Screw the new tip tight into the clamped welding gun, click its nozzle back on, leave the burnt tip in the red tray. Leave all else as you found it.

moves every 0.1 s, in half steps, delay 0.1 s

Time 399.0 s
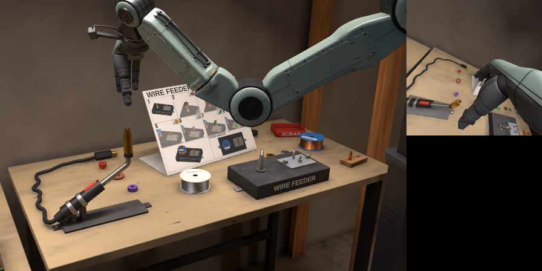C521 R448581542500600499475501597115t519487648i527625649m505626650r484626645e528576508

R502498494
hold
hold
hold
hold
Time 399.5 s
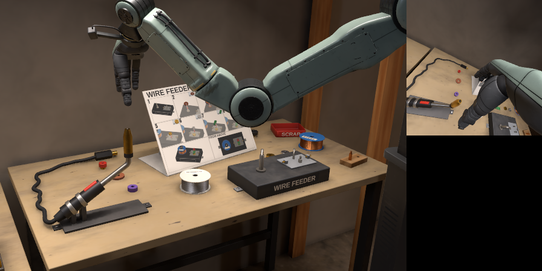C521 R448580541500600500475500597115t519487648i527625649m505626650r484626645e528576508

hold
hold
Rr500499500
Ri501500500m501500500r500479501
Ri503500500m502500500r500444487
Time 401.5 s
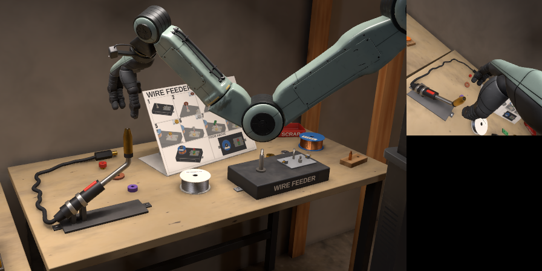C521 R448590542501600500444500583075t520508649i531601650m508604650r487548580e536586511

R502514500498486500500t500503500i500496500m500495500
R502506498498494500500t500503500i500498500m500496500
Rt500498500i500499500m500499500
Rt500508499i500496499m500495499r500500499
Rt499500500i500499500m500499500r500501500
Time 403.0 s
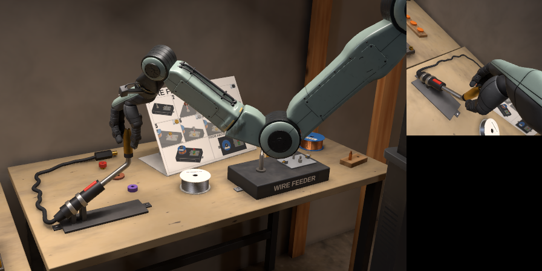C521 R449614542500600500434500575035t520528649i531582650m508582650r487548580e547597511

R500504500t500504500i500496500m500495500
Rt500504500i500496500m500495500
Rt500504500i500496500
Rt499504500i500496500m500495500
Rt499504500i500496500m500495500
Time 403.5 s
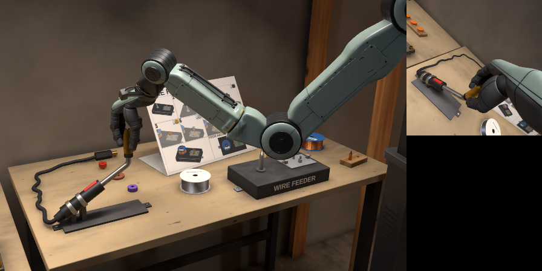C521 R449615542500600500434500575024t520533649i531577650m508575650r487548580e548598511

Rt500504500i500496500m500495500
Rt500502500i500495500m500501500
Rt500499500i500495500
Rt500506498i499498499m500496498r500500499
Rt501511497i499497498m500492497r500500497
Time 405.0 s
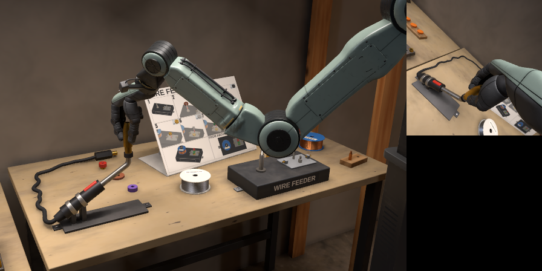C521 R449610541499600500434500575015t520538648i530572650m508572650r487549570e546596511

R500494500t502527490i498486495m499485493r500501498
Rt502523492i498488496m499487495r500502499
R502500500i498489496
Rm499487494
hold
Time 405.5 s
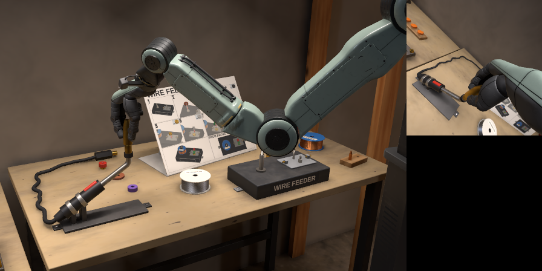C521 R449609541500600500434500575015t520538648i531572650m508572650r487551568e546596511

hold
R500488500t501521493i498489496m499488494
R500472500t500517495i498491497m499490496
R500454502t500515495i498492497m500491496
R500440502t500516495
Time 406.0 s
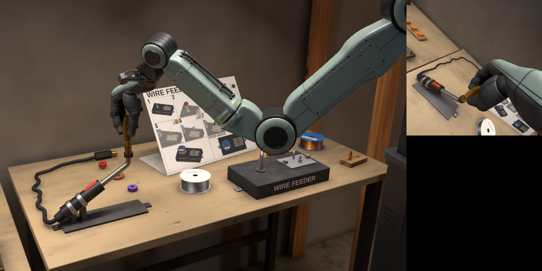C521 R449605541500600500434500575015t520538649i531572650m508572650r487552568e544595512

R504434508500498500500
R513440519500496500500t501518495
R532468547500492500500
R553498572500486498500t500516495i499493498
R563518579500484498500
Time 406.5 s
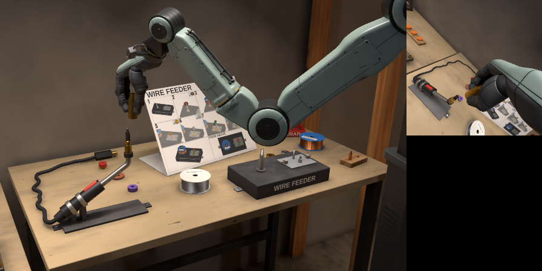C521 R454592549500600500430500572016t520537649i531572649m508572650r487552568e541590516

R561528576500486500500
R552550560500488500500
R542572544500490500500
R525588525500494500500t500515496
R510596512
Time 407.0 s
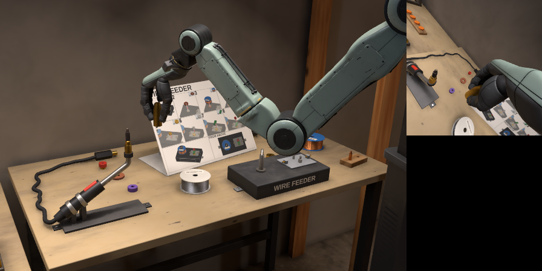C521 R468606565500600500422500563016t520537648i531572650m509572650r487552568e555600525

R504602504
R502602500
R500602498
R500602500
R500602500
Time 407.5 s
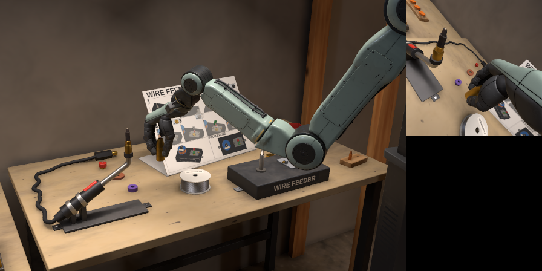C521 R469634566501600500422501562016t519537649i531572650m509572650r487552568e568609521

R500598500t501515496i499494498m499492497
R500584500
R500568500
R500544500
R500526498
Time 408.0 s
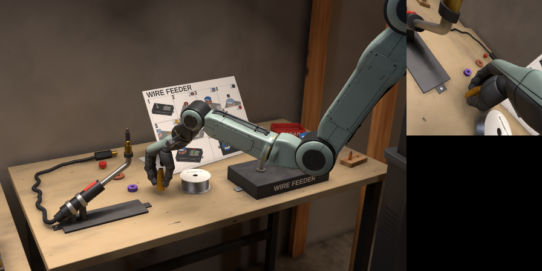C521 R469656566500600500422501562016t520537649i531572650m508572650r487552568e573612518

R500516500
R500514500
hold
hold
hold
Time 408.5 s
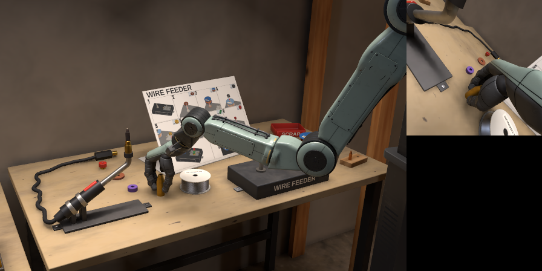C521 R469661566500600500422500562016t520537649i531572650m508572650r487552568e574612518

Rt500511497i499495498m500494497
Rt500504499i500498499m500498499
R502502500500498500500t500499500i500501500m500501500
hold
Rt500499500i500501500m500501500
R500500500t500499500i500501500m500501500
R500488500t500497500i500503500m500503500
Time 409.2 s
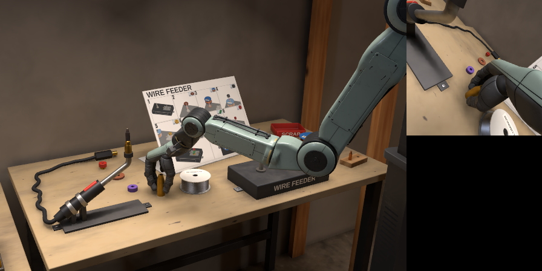C521 R469661566500600500421500562019t520535649i531573650m508574650r487552568e574612518

R500472500t500493500i500507500m500509500r500499503
R498446500t500491500i500510500m500511499r500499506
R500424500t500494500r500499506
R500406500i500505500m500504500r500499507
R500398500r500499506
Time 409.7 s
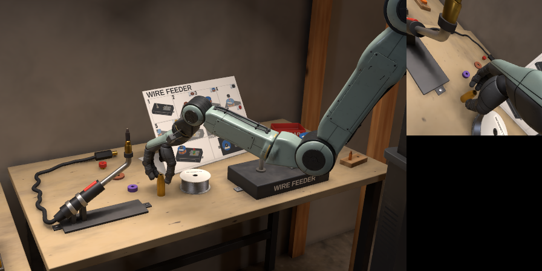C521 R469650566500600500421500562038t519527649i531583650m508584650r487551573e573612519

R500394500r500498505
R498394500
R498394500
R498394500
R496394496500504498500
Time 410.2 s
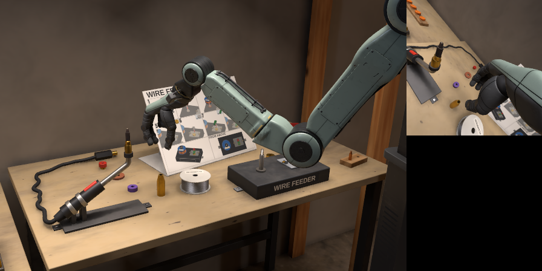C521 R469624566499600500421499562040t519526649i531585650m508585650r487548579e565607522

R492398490500508498500
R477414477500518500500
R464434463500528500500
R458462454500534498500
R456484450500536498500
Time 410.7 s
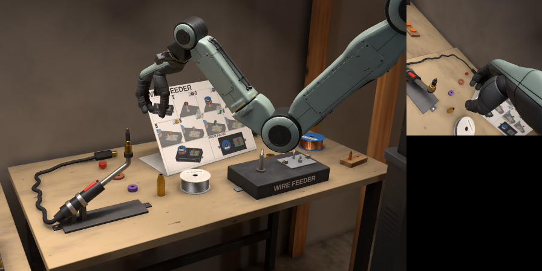C521 R464596561499600500431499572040t519526649i531585650m508585650r487548579e550597523

R458496448500536500500
R460500448500536500500
R462502448500536500500
R464506449500536500500
R472524463500536500500
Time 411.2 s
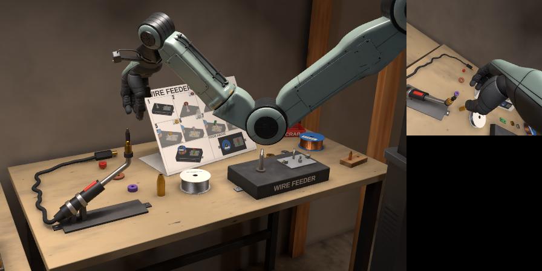C521 R454595549500600500457500590040t519526649i531585650m508585650r487548579e538588512

R485542481500536500500
R496552492500532502500
R500552498500528502500
R500540500500520500500
R500524500500512500500
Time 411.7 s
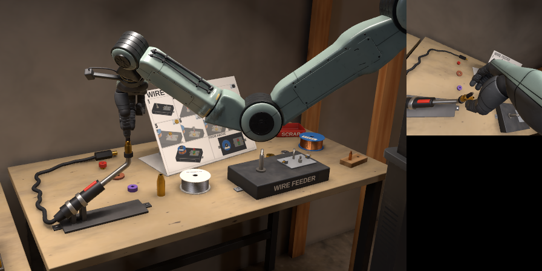C521 R449604541500600500489500599040t519526649i531585650m508585650r487548579e534584507

R500512500500506500500
hold
hold
R502500500500502500500t500502500i499499500m500498500
R500500500500504500500t500506500i499496500m500495500
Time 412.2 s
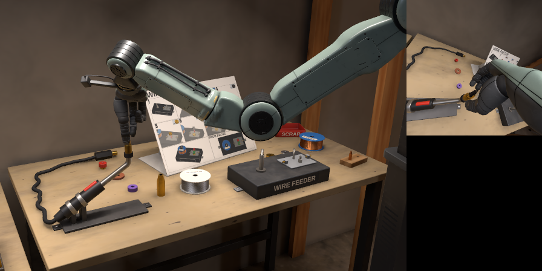C521 R449609541500600500497500600040t519526649i531585650m508585650r487548579e533584507

R500500500500504500500m500495500
R500500500500506500500t500505500i500496500m500495500
R500498500500506500500t500504500i500496500m500495500
R500498500500506500500t500504500i500496500m500495500
R500500500500506500500t500504500i500496500m500495500
